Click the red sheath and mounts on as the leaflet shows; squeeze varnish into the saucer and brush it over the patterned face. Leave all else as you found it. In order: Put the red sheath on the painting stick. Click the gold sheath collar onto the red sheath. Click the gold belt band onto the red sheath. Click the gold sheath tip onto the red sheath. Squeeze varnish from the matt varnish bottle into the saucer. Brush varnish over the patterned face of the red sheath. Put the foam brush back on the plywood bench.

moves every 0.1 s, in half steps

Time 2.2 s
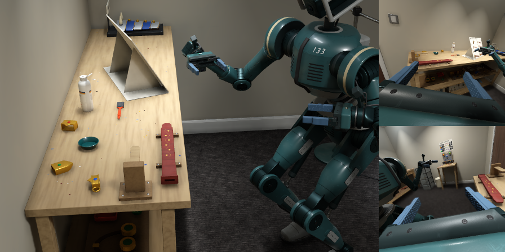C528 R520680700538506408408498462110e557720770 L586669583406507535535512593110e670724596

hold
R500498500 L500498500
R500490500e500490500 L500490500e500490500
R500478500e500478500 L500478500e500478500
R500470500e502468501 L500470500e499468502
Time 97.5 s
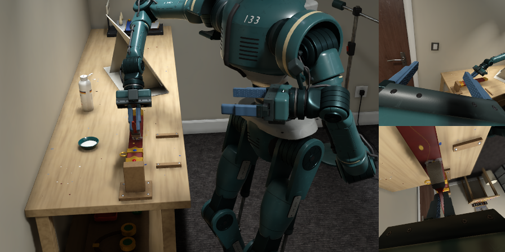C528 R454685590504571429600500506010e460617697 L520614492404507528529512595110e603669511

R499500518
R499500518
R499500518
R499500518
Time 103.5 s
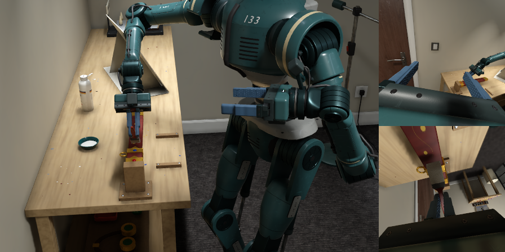C528 R455683577504570429600500506010e454622687 L520614492404507528529512595110e603669511

R496516501
R497514505498498498500
R497508509
R497504509
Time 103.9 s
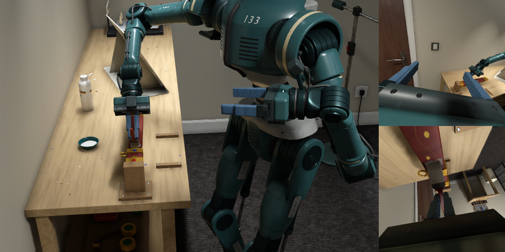C528 R454685577505569428600500507010e455622688 L520614492404507528529512595110e603669511

R500504510
R500504512
R500506514
R498506516
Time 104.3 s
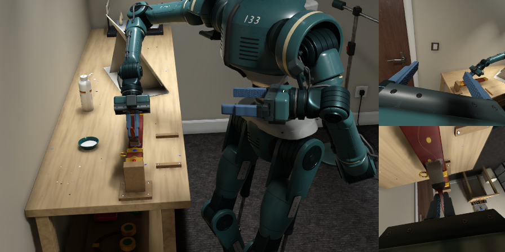C528 R454685579505569428600500508010e456622689 L520614492404507528529512595110e603669511

R498506516
R498506516
R500506516
R498506516
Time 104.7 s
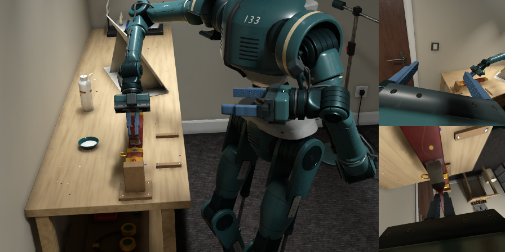C528 R454685582505569428600500507010e457621692 L520614492404507528529512595110e603669511

R498506516
hold
hold
hold
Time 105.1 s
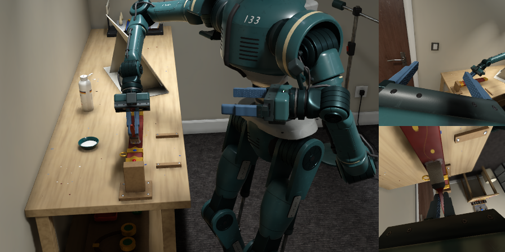C528 R454685583505569428600500507010e458620693 L520614492404507528529512595110e603669511

R500506510
R499506518
R499506522
R499506522
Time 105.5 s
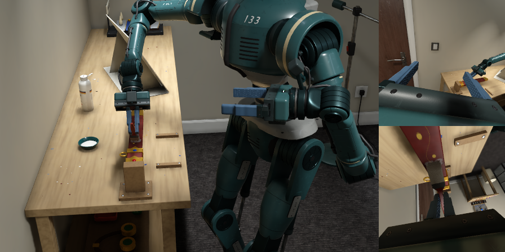C528 R453685586505569427600500507010e459619695 L520614492404507528529512595110e603669511

R499506522
R499506522
R499506522
R497506523
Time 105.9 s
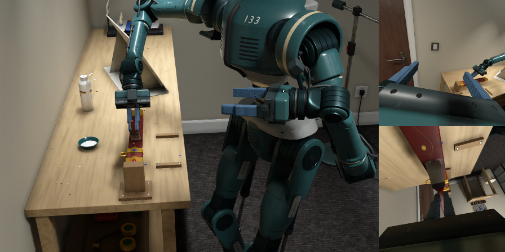C528 R453685590505569428600500507010e461618698 L520614492404507528529512595110e603669511

R498506525
R498506525
R499506522
R499506522
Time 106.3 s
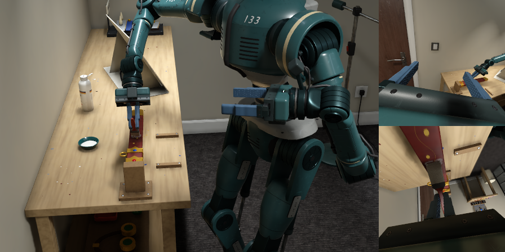C528 R453685594505569428600500507010e463616700 L520614492404507528529512595110e603669511

R498506525
R498506525
R497506523
R497506523
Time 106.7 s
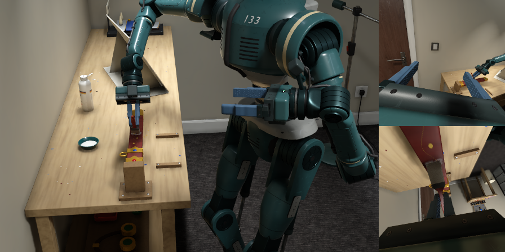C528 R453685598505569428600500507010e466614703 L520614492404507528529512595110e603669511

R497506523
R498506525
R500506524
R499506522
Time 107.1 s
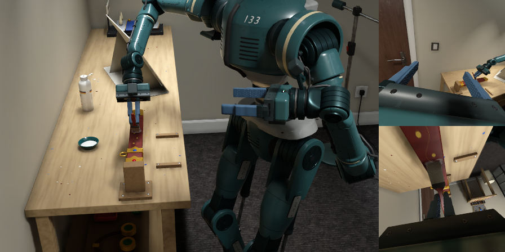C528 R452685602505569428600500507010e468613706 L520614492404507528529512595110e603669511

R499506522
R499506520
R498506514
hold
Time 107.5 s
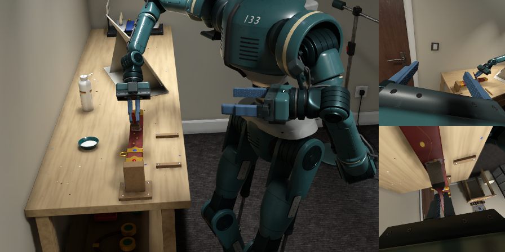C528 R452685605505569428600500507010e470611707 L520614492404507528529512595110e603669511

hold
R498506512
R499504518
R499506520
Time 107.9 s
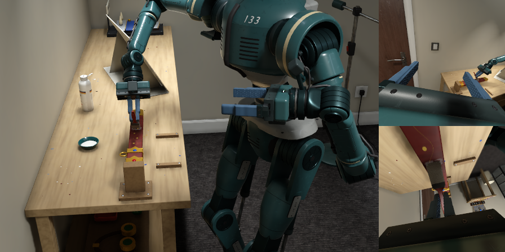C528 R452685607505569428600500507010e471611708 L520614492404507528529512595110e603669511

R499504520
R497506523
R497504523
R499504522
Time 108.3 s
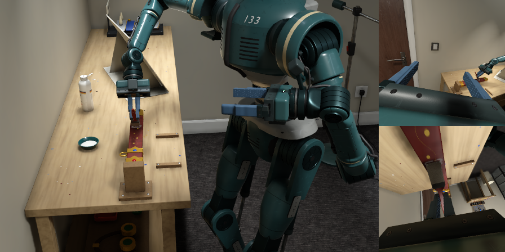C528 R452685611505569428600500507010e473609710 L520614492404507528529512595110e603669511

R499504522
R499504522
R497504523
R497504523
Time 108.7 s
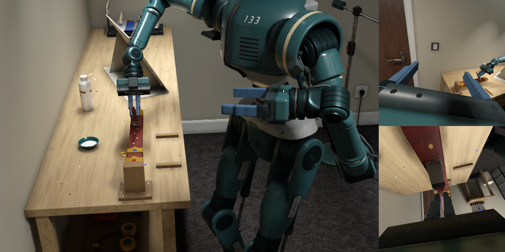C528 R451685615505569428600500507010e476607711 L520614492404507528529512595110e603669511

R497504523
R499506522
R499504520
R499506522
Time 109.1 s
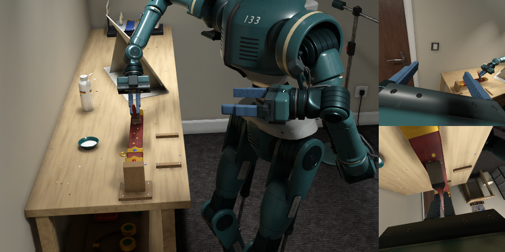C528 R451685619505569428600500507010e478605713 L520614492404507528529512595110e603669511

R497506523
R497506523
R498506525
R498506525
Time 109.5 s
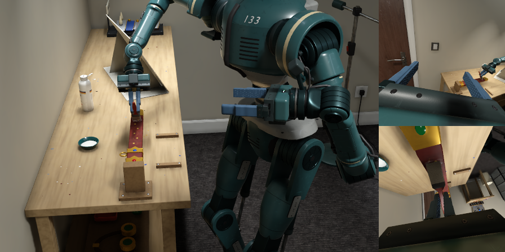C528 R451685623505569428600500507010e480604714 L520614492404507528529512595110e603669511

R497506523
R497506523
R497506523
hold
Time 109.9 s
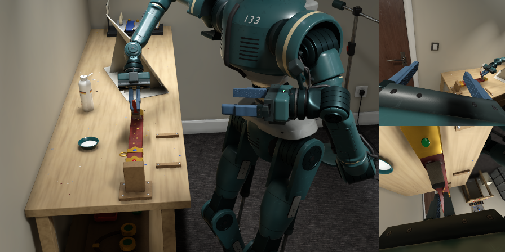C528 R451685626505569428600500507010e482602715 L520614492404507528529512595110e603669511

hold
hold
R503490491
R504476475
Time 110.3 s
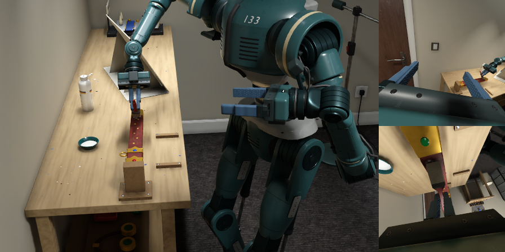C528 R451684625505570428600500507010e483602715 L520614492404507528529512595110e603669511

R505476443
R507486414
R507492402
R507494398
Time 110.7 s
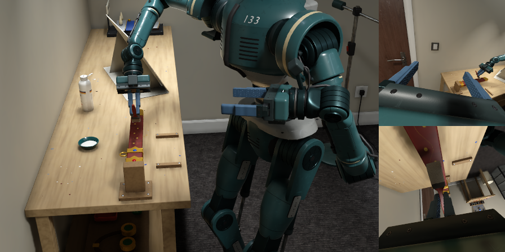C528 R452681607506570428600500508010e474608711 L520614492404507528529512595110e603669511

R507498398
R507502398e435546435
R505504402
R504506410
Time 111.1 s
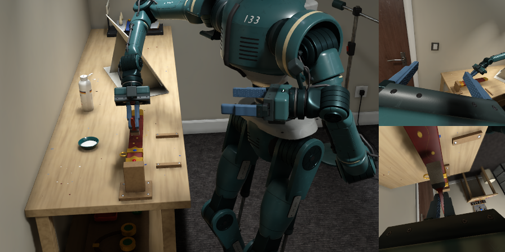C528 R454681585506570428600500508010e460618697 L520614492404507528529512595110e603669511

R504512433
R504514457
R503510479
hold
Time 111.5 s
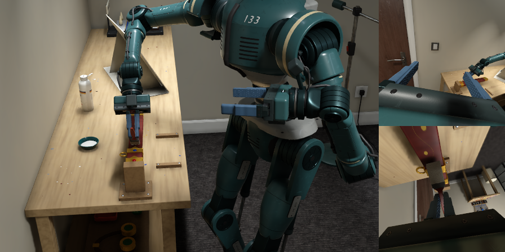C528 R455684576505569428600500507010e455624688 L520614492404507528529512595110e603669511

hold
hold
R499504504
R497510509500502502500
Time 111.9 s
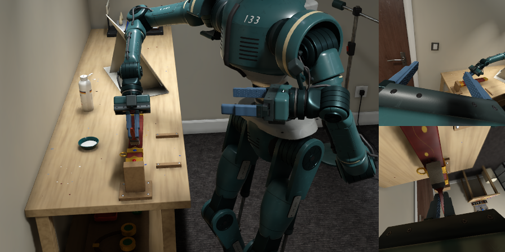C528 R454684577505569428600500507010e455624688 L520614492404507528529512595110e603669511

R498510510
R500506510
R500504510
R500504512
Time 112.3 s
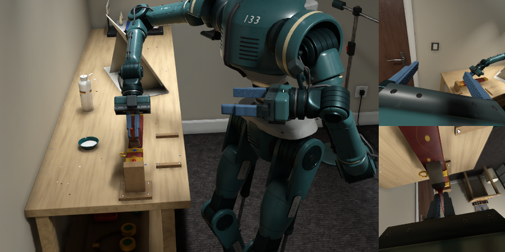C528 R454685579504569428600501506010e456624689 L520614492404507528529512595110e603669511

R500504514
R500504514
R498504514
R498504514
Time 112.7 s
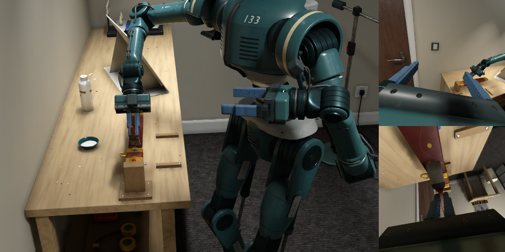C528 R454685581504569428600501506010e457623691 L520614492404507528529512595110e603669511

R498504514
R498504516
R498504516
R500504516
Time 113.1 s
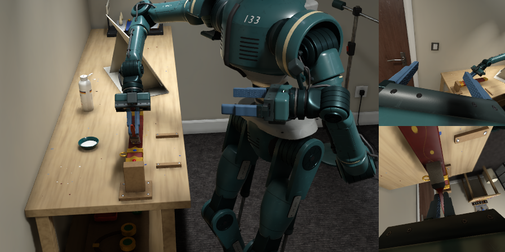C528 R454685584504569428600501506010e459621694 L520614492404507528529512595110e603669511

R499504518
R499504520
R499504520
R499504522
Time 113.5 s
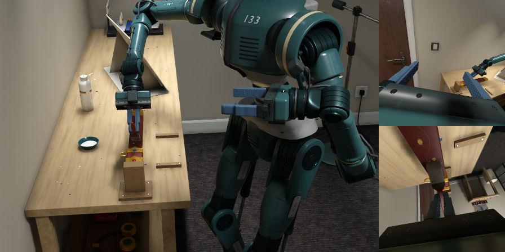C528 R454685588504569428600501506010e460620696 L520614492404507528529512595110e603669511

R497504523
R497504521
R497504521
R499504520
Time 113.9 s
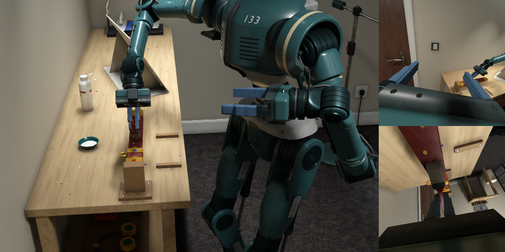C528 R453685592504569428600501506010e463618699 L520614492404507528529512595110e603669511

R499504522
R497504523
R497504523
R499504522
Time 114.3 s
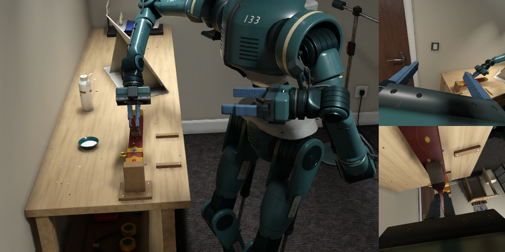C528 R453685596504569428600501506010e465616702 L520614492404507528529512595110e603669511

R499504520
R499504520
R497504523
R497504523
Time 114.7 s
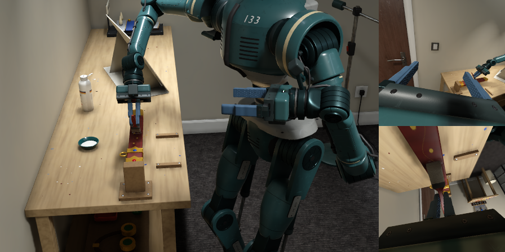C528 R453685600504569428600501506010e467614704 L520614492404507528529512595110e603669511

R497504521
R499504520
R499504522
R497504523
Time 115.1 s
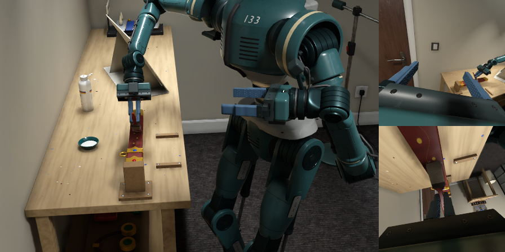C528 R453685603504569428600501506010e470612707 L520614492404507528529512595110e603669511

R497504523
R497504523
R499504520
R499502520
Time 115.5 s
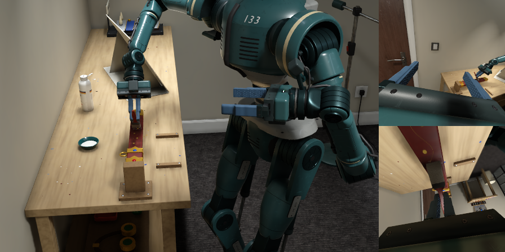C528 R452685608504569428600501506010e472610709 L520614492404507528529512595110e603669511

R499504522
R497504521
R497504521
R497504523
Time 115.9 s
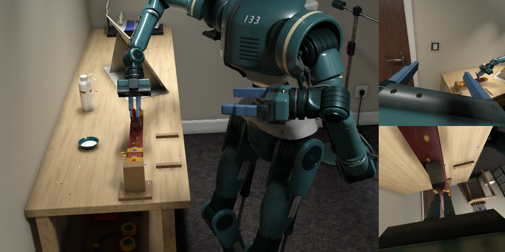C528 R452685612504569428600501506010e474608710 L520614492404507528529512595110e603669511

R497504523
R497504523
R497504521
R497504521
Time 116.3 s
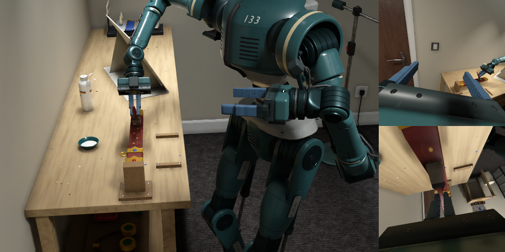C528 R452685616504569428600501506010e477606712 L520614492404507528529512595110e603669511

R499504522
R499504522
R497504523
R497504523
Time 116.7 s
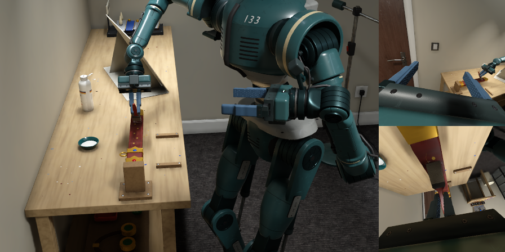C528 R451685620504569428600501506010e479604713 L520614492404507528529512595110e603669511

R497504521
R497504521
R497504523
R497504523
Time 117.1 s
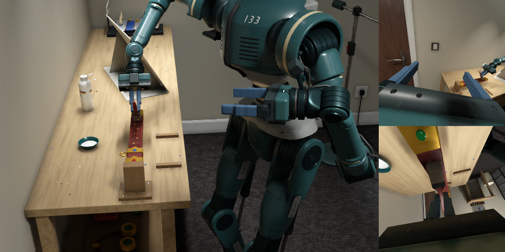C528 R451685624504569428600501506010e481602715 L520614492404507528529512595110e603669511

R497504521
R497504521
hold
hold
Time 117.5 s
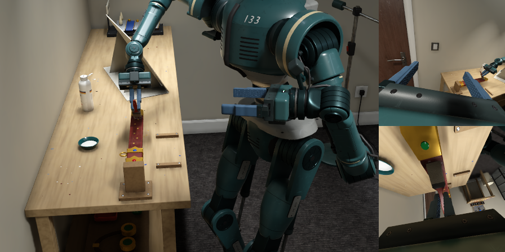C528 R451685627504569428600501506010e483601715 L520614492404507528529512595110e603669511

hold
R493492519504500499500e515498508
R484480541508500501500
R474482565516500502500
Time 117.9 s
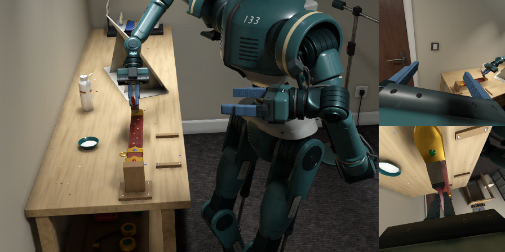C528 R449683634504573431600501506010e486600717 L520614492404507528529512595110e603669511

R465498588527500502500
R461514601533502501500
R460524605535502503500
R460532607535500503500
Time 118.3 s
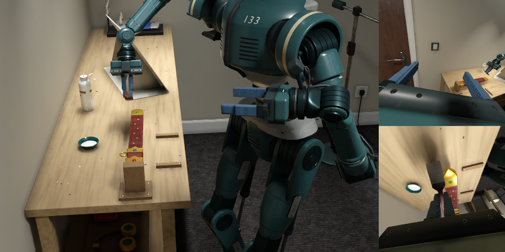C528 R440686656502587451600501506010e490596718 L520613492404507528529512595110e603669511

R460538605535500501500
R463546601536500500500
R463552599537500502500
R464556597535500503500
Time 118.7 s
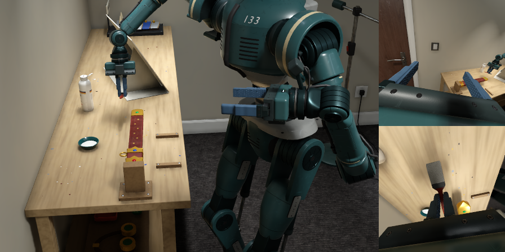C528 R432697679501597476600500506010e486597717 L520614492404507528529512595110e603669511

R468562592535500503500
R472568579533500503500
R475568564529500502500
R484558543523500503500
